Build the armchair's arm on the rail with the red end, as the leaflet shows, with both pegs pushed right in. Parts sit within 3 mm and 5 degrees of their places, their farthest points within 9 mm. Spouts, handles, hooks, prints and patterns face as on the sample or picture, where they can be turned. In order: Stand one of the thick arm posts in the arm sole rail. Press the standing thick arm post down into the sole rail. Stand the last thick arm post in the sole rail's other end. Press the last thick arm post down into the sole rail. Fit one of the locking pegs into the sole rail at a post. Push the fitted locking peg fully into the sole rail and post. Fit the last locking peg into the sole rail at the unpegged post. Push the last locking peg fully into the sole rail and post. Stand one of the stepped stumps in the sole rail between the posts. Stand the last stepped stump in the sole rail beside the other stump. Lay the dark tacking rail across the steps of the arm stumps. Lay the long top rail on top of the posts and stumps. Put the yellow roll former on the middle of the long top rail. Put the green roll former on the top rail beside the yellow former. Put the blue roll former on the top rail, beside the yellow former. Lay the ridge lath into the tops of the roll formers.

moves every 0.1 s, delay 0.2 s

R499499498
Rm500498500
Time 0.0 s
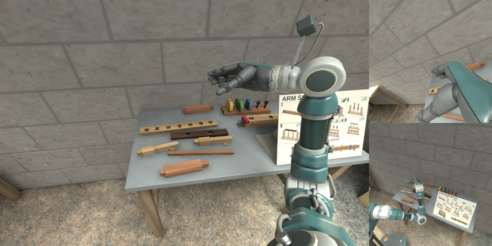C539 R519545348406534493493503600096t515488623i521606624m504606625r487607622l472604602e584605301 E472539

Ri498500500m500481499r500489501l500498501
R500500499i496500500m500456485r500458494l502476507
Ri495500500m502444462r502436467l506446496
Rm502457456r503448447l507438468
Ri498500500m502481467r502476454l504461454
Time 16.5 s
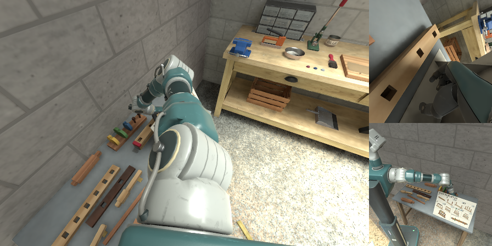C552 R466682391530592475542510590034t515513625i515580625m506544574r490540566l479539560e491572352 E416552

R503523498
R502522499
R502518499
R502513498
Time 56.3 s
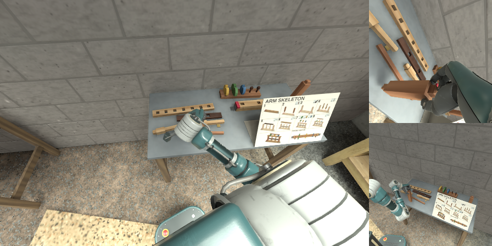C556 R516646344548587512476500597019t515522624i515568626m506544569r490541560l478540555e566629274 E473556

hold
hold
hold
R511496509t501508498i501492498
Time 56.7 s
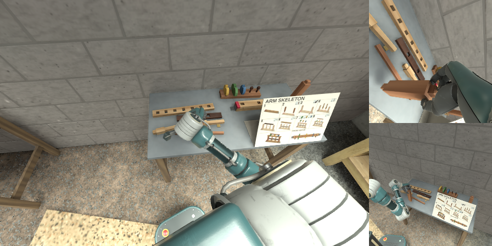C556 R516646344548587512476500597019t515522624i515568626m506544569r490541560l478540555e566629274 E473556

R523493519501501500500t501513497i502487496m500500499
R528492524t501519495i502481494m500500497r500501498l501501498
R528492524500501500500e518488510
R532491528500501500500m500500497r500501497e519486511
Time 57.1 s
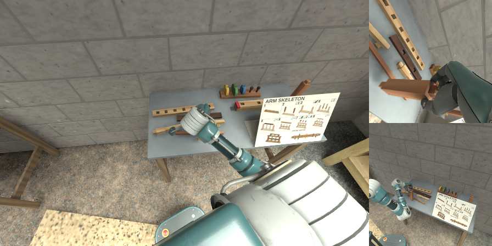C556 R526643352549587512478500597018t515522624i515567625m507544567r490541559l478541554e570627276 E473556

R536490532501501500500i503482495m500500497l500501498e519485510
R539490533501502500500m500501498r500501498e519485510
R540489533
R540490534501501500500
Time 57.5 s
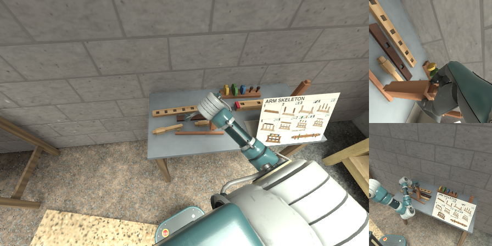C556 R542640367549587510480500598018t515523624i515567625m507544564r490542557l478542552e578621281 E473556

R539490534501501500500
R539491534501502501500
R539491534
R539492534500501500500
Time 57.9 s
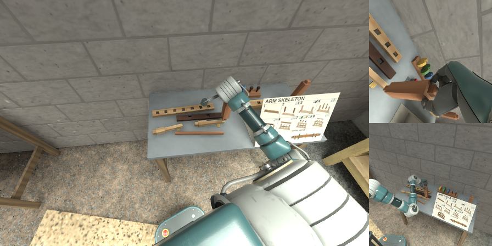C556 R556637381548587510482499598018t515523624i515567625m507545564r490542557l478542551e583614287 E473556

R539493534
R539494534501501500500
R539495533501502500500
R538498532
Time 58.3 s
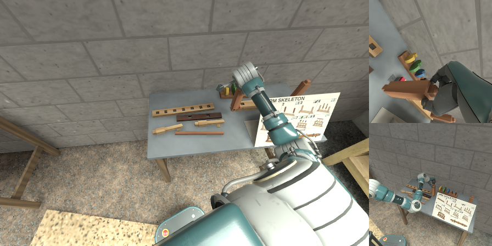C556 R576634399548587508484499599018t514523624i515567625m507545564r490542557l478542551e585608294 E473556

R535502531501501500500
R527507524
R517511515
R508508506
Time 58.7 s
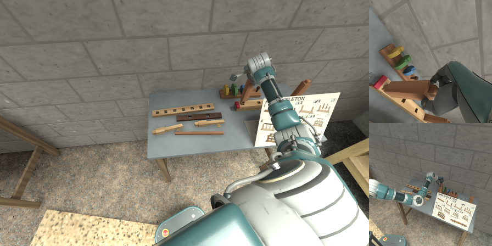C556 R589635411548587508486499599018t514523624i515567625m507545564r490542557l478542551e582602302 E473556

R501502500501500500500
hold
hold
hold
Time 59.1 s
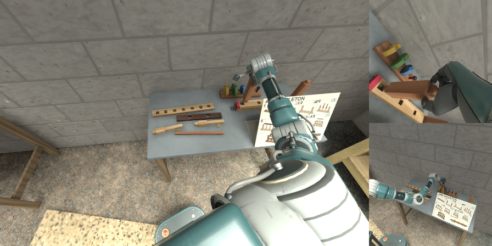C556 R591638413548587508486498599018t514523624i515567625m507545564r490542557l478542551e582602303 E473556

R498503499
R497506500
R498507500501500500500
R499506499
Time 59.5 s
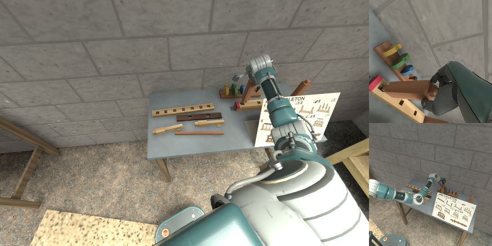C556 R590640414548587509486498599018t514523624i515567625m507545564r490542557l478542551e581602304 E473556

R499506498
R499505498
R500505498
R500506498
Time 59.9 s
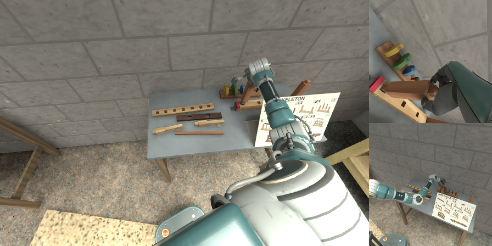C556 R590643414548587509486497599018t514523624i515567625m507545564r490542557l478542551e580603303 E473556

hold
hold
R500505498500500501500t503522494i503478493m500500499r500501499
R502510499t504531490i505470488
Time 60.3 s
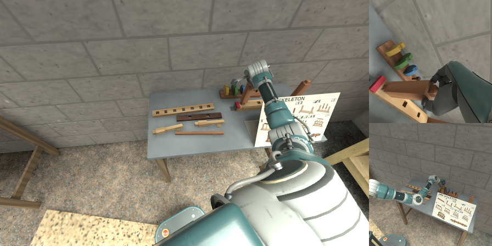C556 R590644414548587509486497599018t514523624i515567625m507545564r490542557l478542551e580604303 E473556

R501514498499500501500t505531490i506469488
R500517497
R500520497i505469487
R501522497
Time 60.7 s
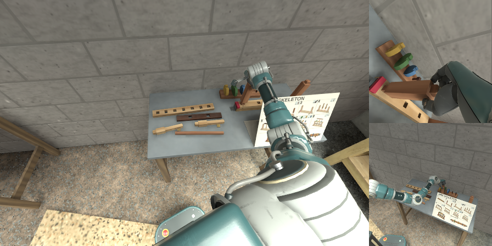C556 R591647415547588510486497599018t512523624i515567625m507545562r490543556l478542551e580604305 E473556

R501515498
hold
hold
hold
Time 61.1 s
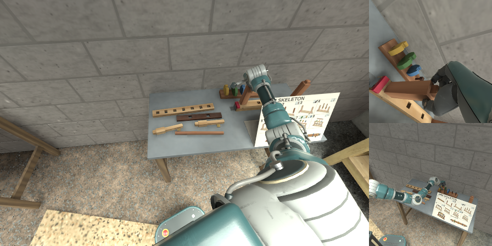C556 R591650415547588510486497599018t512523624i515567625m507545562r490543556l478542551e578605304 E473556

R500503498t503517496i503484495
R500500499t500499500i500499500
Ri500501500
Rt500499500i500501500
Rt500499500i500502500
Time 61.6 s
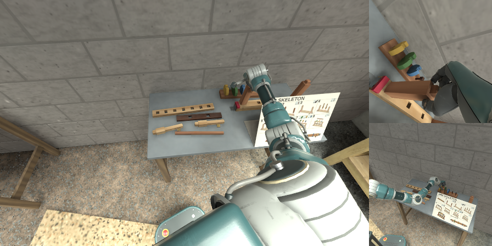C556 R591650415547588509486498599021t512521624i515568625m507545562r490543556l478542551e578605304 E473556

R499498497t500498500i500502500
R499492498t501493500i500510500m500500503r500498503l500498502
R500484498t502493500i500509500m500499505r500497504l500499503
R500475498t502496500m500500506r500498506l501498505
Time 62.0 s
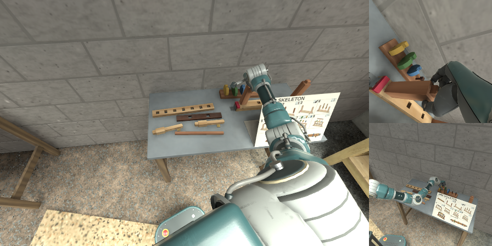C556 R591648414547588509486498599028t512517624i515574626m507545564r490542557l478541552e578605304 E473556

R500471498t502500500m500500506l500499503
R499472499m500500506r500500503
R499477499m500499505r500500502l500500502
R500487498r500500502
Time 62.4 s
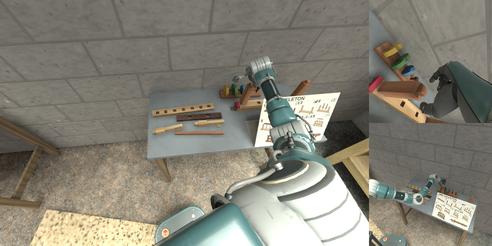C556 R591638414547588509486498599032t514515624i515579625m507544571r490541562l478540556e581602304 E473556

Rr500500502
Rm500500501r500500502l500500502
Rr500500502
hold
Rl501499501
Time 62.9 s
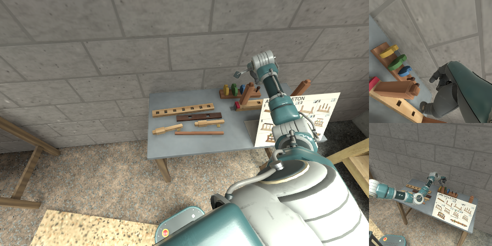C556 R591635414547588509486498599031t515515624i515579625m507543574r490540566l479539560e582601304 E473556

R499499498
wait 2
R500501487499500506500
R500503477498500511500
R501506478498500510500
R501511484498500507500
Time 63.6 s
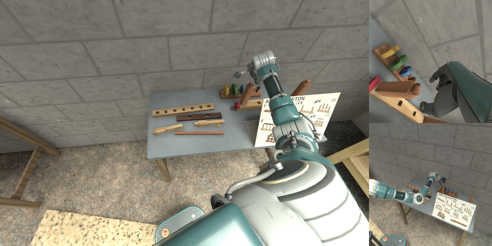C556 R591636411542591507486498599031t515515624i515579625m507543574r490540566l479539560e585602300 E473556

R499513491
R499513496
R499515497
R500519497i502498500
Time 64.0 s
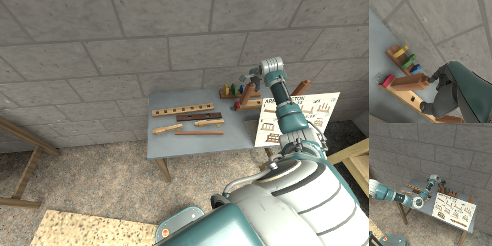C556 R591640406534594506486498599031t515515624i514579625m507543574r490540566l479539560e586604298 E473556

R500517497
Ri503496500
Ri503496501
Ri504496501
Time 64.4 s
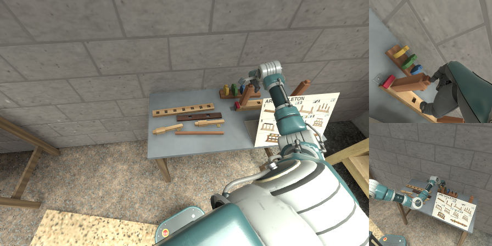C556 R591642407534594508486497599032t515515624i513580625m507543574r490540566l479539560e586605298 E473556

R499510497
Ri504497501
R499510497
R499503497
R499495497
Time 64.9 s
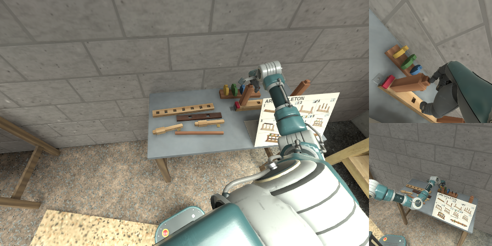C556 R591642407534594508486496599030t515515624i515578625m507543574r490540566l479539560e586605298 E473556

R499487498
R499478498
R499471498i498501500
R499471498i498502499
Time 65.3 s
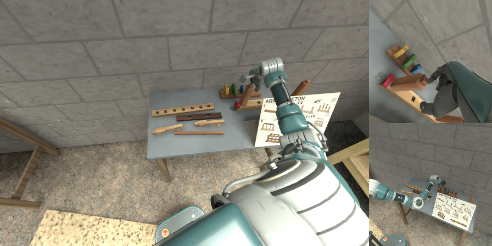C556 R591637405534594505486499599030t515515624i518576626m507543574r490540566l479539560e587602297 E473556

R499482498
Ri499501500
hold
hold
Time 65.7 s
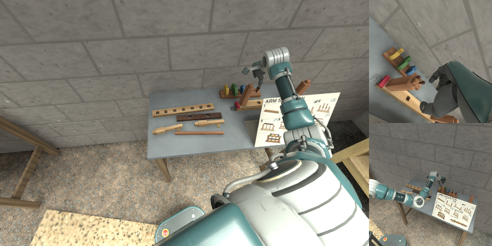C556 R591630405534594505486500599031t515515624i515578625m507543574r490540566l479539560e588600299 E473556

R500498498
R500494498e501493501
R499487498e501485501
R499479498e500480502
R499474498e500478502
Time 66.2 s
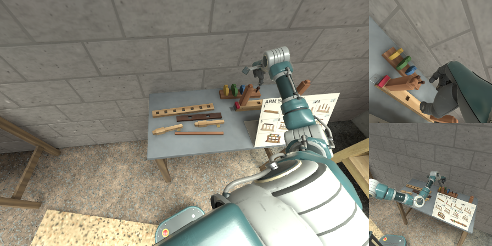C556 R591629405534594505486500599030t515515624i515578626m507543574r490540566l479539560e589599299 E473556

R500474498e500478503
R500479499e499479502
R499480499e499479502
R499479498e499479501
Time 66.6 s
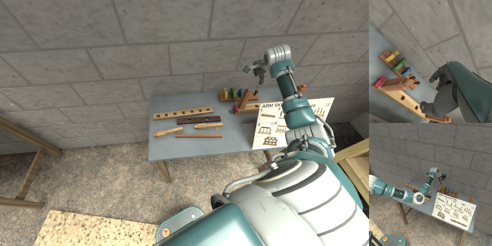C556 R591628405534594505486500599030t515515624i515578626m507543574r490540566l479539560e589599299 E473556

R500483498e498481500
R500491498e498487500
R499498498
hold
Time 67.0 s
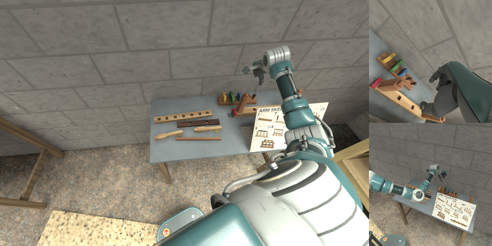C556 R591630405534594505486500599030t515515624i515578626m507543574r490540566l479539560e589600299 E473556

hold
hold
hold
B501498499
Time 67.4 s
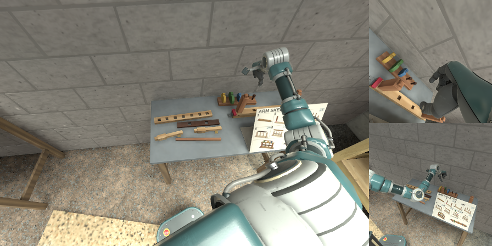C556 R591630405534594505486500599030t515515624i515578626m507543574r490540566l479539560e589600299 E473556

B503495497
B506490495
B509486494
B511481492
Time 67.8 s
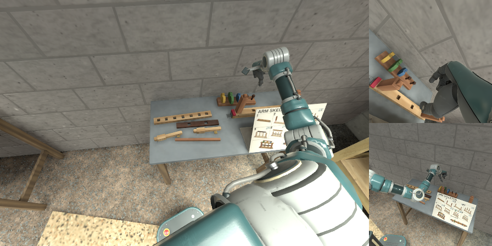C556 R591630406534594505486500599030t515515624i515578626m507543574r490540566l479539560e589600299 E473556

B513477489
B515473487
B518470486
B519467485
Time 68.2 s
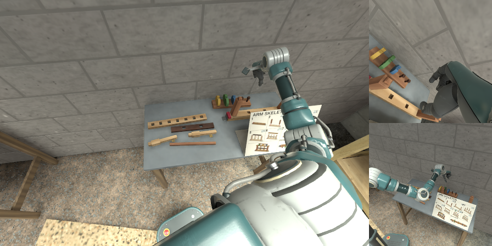C556 R591630406534594505486500599030t515515624i515578626m507543574r490540566l479539560e589600299 E473556

B521464483
B522462482
B524459480
B525457479
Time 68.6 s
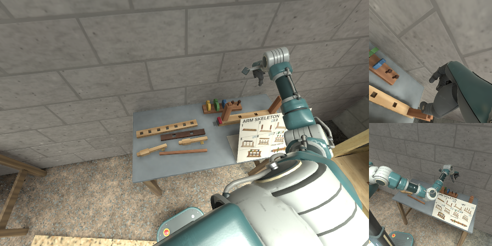C556 R591630405534594505486500599030t515515624i515578626m507543574r490540566l479539560e587600297 E473556

B526455479
B526454479
B527453478
B527452477
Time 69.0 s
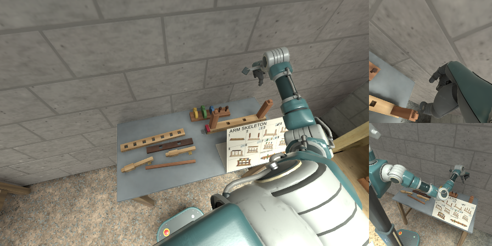C556 R591630405534594505486500599030t515515624i515578626m507543574r490540566l479539560e587600297 E473556

B527452477
B527453478
B526454479
B525456479
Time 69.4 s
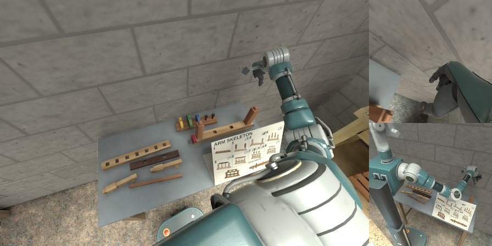C556 R591630405534594505486500599030t515515624i515578626m507543574r490540566l479539560e586600296 E473556

B525457480
B524459480
B522461482
B521464483
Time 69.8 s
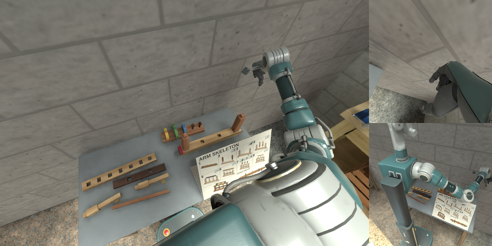C556 R591630405534594505486500599030t515515624i515578626m507543574r490540566l479539560e589600298 E473556

B519467485
B517471486
B515474488
B513478489
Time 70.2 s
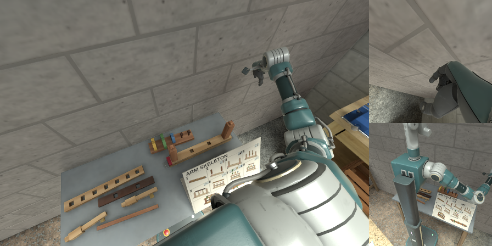C556 R591630405534594505486500599030t515515624i515578626m507543574r490540566l479539560e587600297 E473556

B511482491
B508487493
B506491496
B503495498
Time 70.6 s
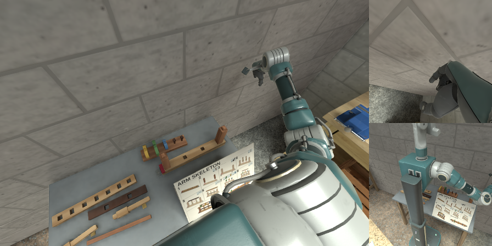C556 R591630405534594505486500599030t515515624i515578626m507543574r490540566l479539560e588600298 E473556

hold
hold
R490490493t500502500i500497500
R478482488t500505500i500494500
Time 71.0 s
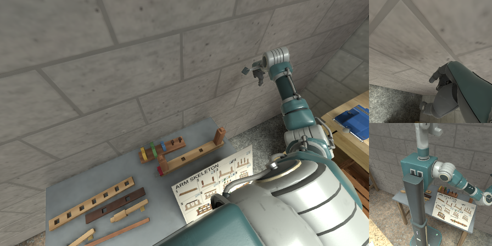C556 R591630405534594505486500599030t515515624i515578626m507543574r490540566l479539560e589600298 E473556

R466482483
R457486479t500505500i500495500
R452490476t500504500
R451493475i500495499
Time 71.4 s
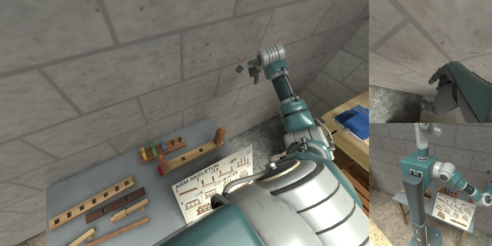C556 R575623397534594506486499599022t515520624i515572626m507543574r490540566l479539560e588602297 E473556

R450496475t501509499i501489498m500500498r500500498l500501498
R450497476t500501500i500498500m499500500r500499500l500501500
R450498476i500503500r500500501
R450498475m500500501r500500501l500500501
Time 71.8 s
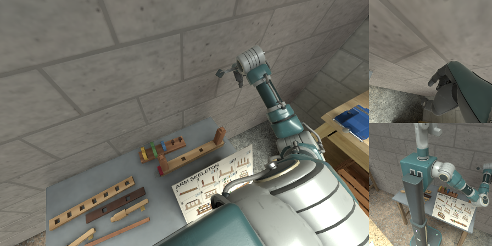C556 R556621388534594505486499599012t515526624i516564625m506543573r490540565l479539559e584607296 E473556

R451499475500499501500
R451501475500497501500
R451505475499494501500
R452509476499491502500
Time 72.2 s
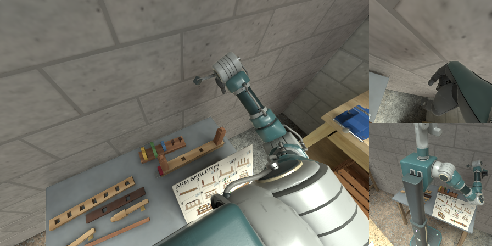C556 R535621377533594506484499599019t515523624i516570625m506543574r490540566l479540560e576612298 E473556

R453514476499490502500
R455519476499491502500
R458525478499491503500
R461531480499490503500
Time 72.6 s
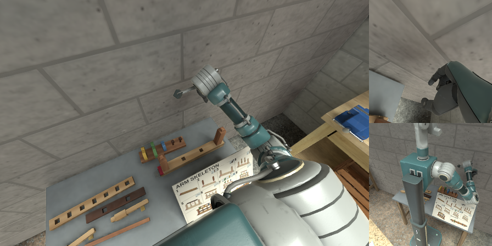C556 R515627366530595509471500596019t515523624i516570625m506543574r490540566l478540560e568618296 E473556

R465537482500490502500
R470542484499490502500
R475545487499490502500
R480548489499490502500
